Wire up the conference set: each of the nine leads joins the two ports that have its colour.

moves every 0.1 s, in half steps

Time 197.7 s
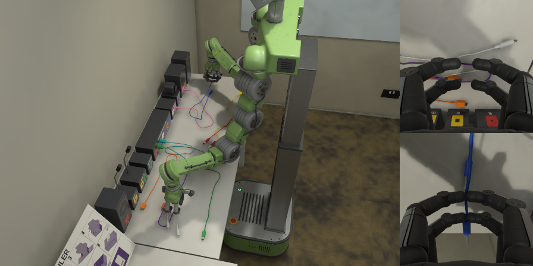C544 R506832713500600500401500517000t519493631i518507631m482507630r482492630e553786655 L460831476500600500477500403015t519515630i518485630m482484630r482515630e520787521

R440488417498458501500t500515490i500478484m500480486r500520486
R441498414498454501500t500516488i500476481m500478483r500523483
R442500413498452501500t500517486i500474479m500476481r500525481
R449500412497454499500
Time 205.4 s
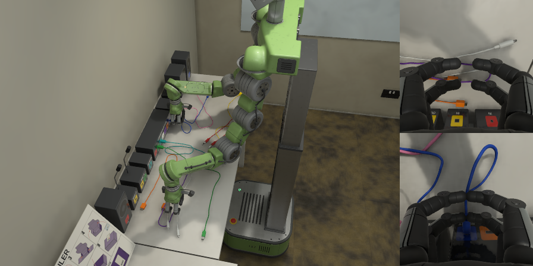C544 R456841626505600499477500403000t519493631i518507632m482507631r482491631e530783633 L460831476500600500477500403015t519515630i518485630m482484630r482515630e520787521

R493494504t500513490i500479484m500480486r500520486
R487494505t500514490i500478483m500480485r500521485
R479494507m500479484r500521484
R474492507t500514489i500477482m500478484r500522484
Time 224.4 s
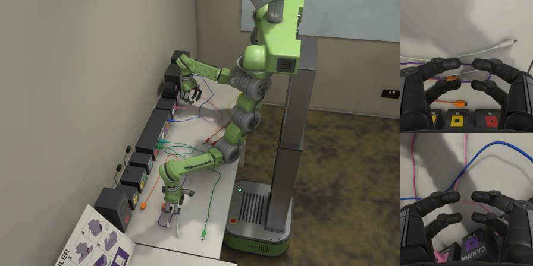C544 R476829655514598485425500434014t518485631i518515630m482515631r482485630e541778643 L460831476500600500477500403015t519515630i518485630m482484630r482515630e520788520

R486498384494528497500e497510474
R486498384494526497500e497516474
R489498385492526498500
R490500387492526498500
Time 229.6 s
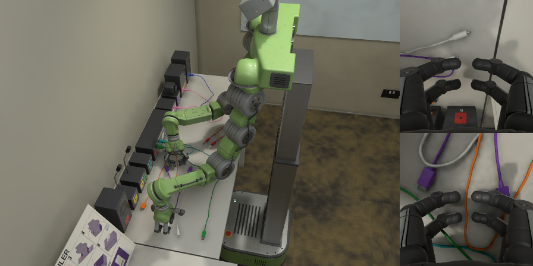C544 R457849552506594466401500484014t518485631i518515630m482515631r482485630e525787600 L450831453500600500477500403015t519515630i518485630m482484630r482515630e511787498

hold
R503500501
hold
Rt500502500i500497500m500498500r500502500
Rt500504500i500495500m500495500r500505500
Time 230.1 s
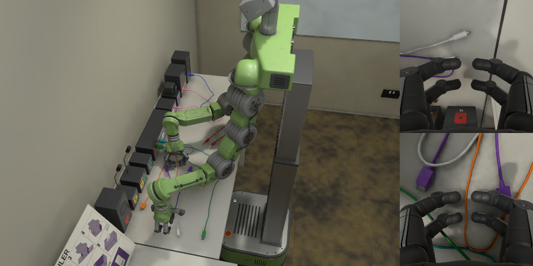C544 R457849552506594466401500484012t518486631i518514630m482514630r482486630e525788600 L450831453500600500477500403015t519515630i518485630m482484630r482515630e511787498

Rt500504500
Rt500504500i500495500m500496500r500504500
Rt500504500i500495500m500496500r500504500
Ri500495500m500496501r500504501
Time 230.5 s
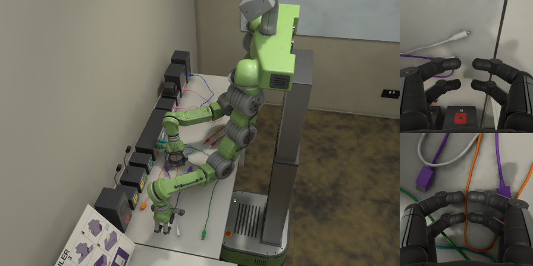C544 R457849552506594466401500484001t519491631i518508631m482509630r482492630e525788600 L450831453500600500477500403015t519515630i518485630m482484630r482515630e511787498

Rt500504500i500495500m500496501r500504501
Rt500504500m500496501r500504501
Rt500504500i500495500m500495500r500505500
Rt500505499i500494499m500494499r500506499
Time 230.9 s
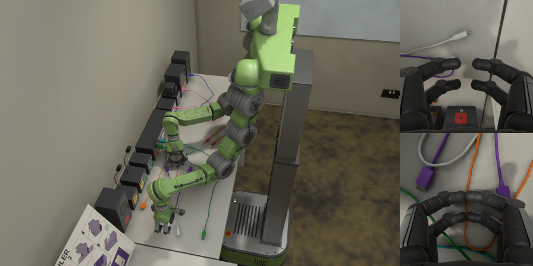C544 R457849552505594466401500484000t519493632i518506632m482507632r482493632e525788600 L451831453500600500477500403015t519515630i518485630m482484630r482515630e511787498

Rt500505499m500499499r500501499
Rt500506498
Rt500503497i500494496m500495497r500505497
Rt500508493i500486490m500487492r500513492
Rt500514488i500477482m500479485r500521485
R504492503t500518485i500473477m500473479r500527479
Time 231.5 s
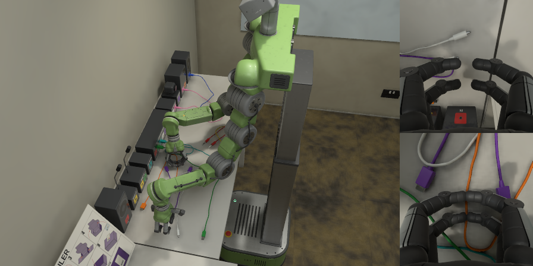C544 R457849552505594466401500484000t519495631i518505632m482507631r482493631e525788600 L450831453500600500477500403015t519515630i518485630m482484630r482515630e511787498

R504480503
R501466502
R501460502t500517487m500473478
R503474501
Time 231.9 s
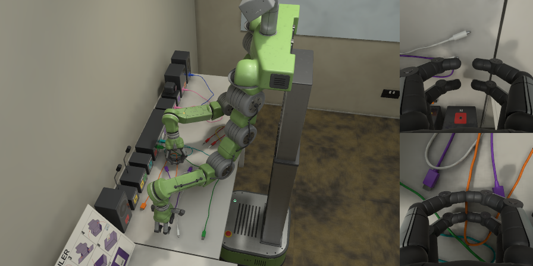C544 R457844552505594466401500484000t519495631i518504631m482507632r482493632e526787600 L450831453500600500477500403015t519515630i518485630m482484630r482515630e511787498

R503490501
hold
hold
R503496501500498500500
R502482499499484503500
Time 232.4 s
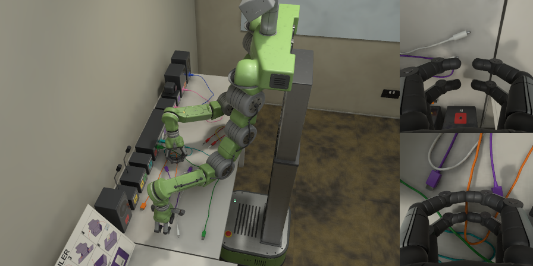C544 R457842552506594466401500483000t519495631i518505631m482507632r482493632e525787600 L450831453500600500477500403015t519515630i518485630m482484630r482515630e511787498

R503468496500468504500
R503456494501458506500
R504448491498454505500
R503442489495450507500
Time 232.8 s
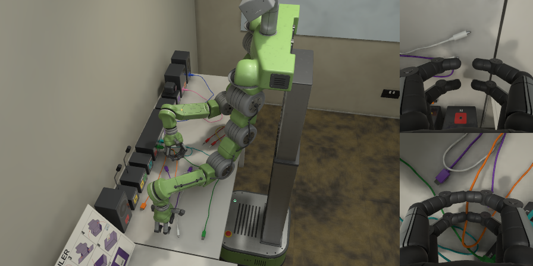C544 R457833550511594468410496456000t519495631i518504631m482507632r482493632e521784598 L450831453500600500477500403015t519515630i518485630m482484630r482515630e511787498

R504436486493450508500
R502434483491452509500
R501432481491452512500
R500430479489452513500
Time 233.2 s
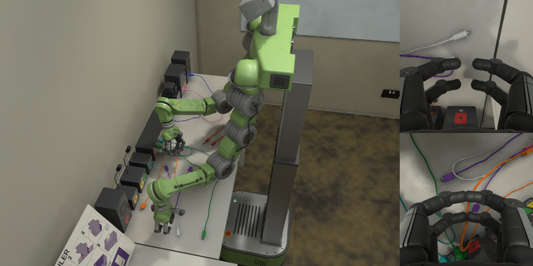C544 R457819546516593468433486427000t519495631i518505631m482507632r482493632e517779595 L450831453500600500477500403015t519515630i518485630m482484630r482515630e511787498

R500430479487452514500
R500432479485454515500
R498434480486456517500
R498436480486454519500
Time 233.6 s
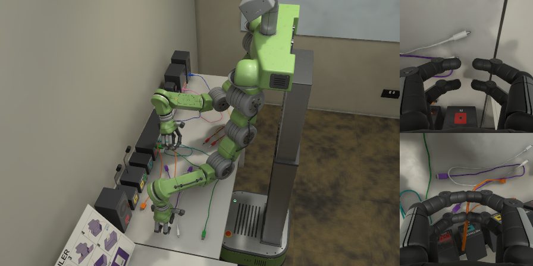C544 R457806542517592465459474413000t519495631i518505631m482507632r482493632e513773593 L450832453500600500477500403015t519515630i518485630m482484630r482515630e511787498

R498436480487452521500
R497438483487454521500
R496440484486456524500
R496442484486456524500
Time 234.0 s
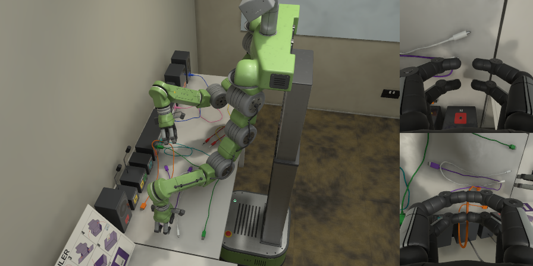C544 R455791537514591460501460408000t519495631i518505631m482507632r482493632e510767591 L450831453500600500477500403015t519515630i518485630m482484630r482515630e511787498

R497444486489456525500
R496448489490456526500
R497452490489458525500
R497452490490460524500
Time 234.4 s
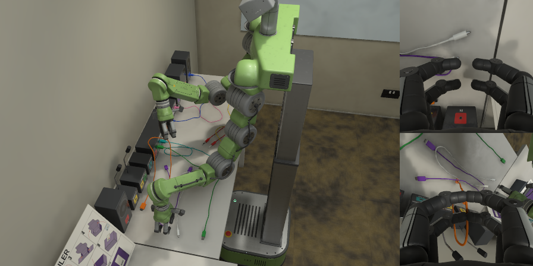C544 R454780534511590457538456418000t519495631i518505631m482507632r482493632e508760589 L450831453500600500477500403015t519515630i518485630m482484630r482515630e511787498

R495452491491460525500
R496454493492460527500
R496456493492460527500
R498456492492460527500
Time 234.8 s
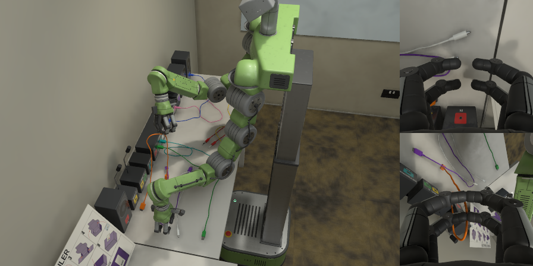C544 R452770531507589455568463437000t519495631i518505631m482507632r482493632e507755588 L450831453500600500477500403015t519515630i518485630m482484630r482515630e511787498

R499456494493460529500
R497454495494456531500
R495454496494456531500
R496456497494458531500
